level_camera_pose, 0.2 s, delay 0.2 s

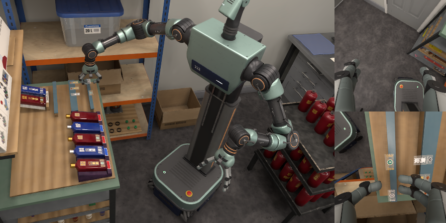R -312 1239 1406, -4 100 -1, -96 -4 -28, 31, tips 0 -25 129, 12 23 131, -12 23 131. L 349 1119 726, -30 90 -32, -73 0 68, 126, tips 0 75 145, 12 -74 147, -12 -74 147. Base. Camera 1331, 9 71 70, 99 -13 0
R422810602496600499404496472031t500500500i500500500m500500500 L587780431470590468427500568126t500500500i500500500m500500500 B500500500

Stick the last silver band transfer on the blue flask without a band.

R416818619497600500404497472031
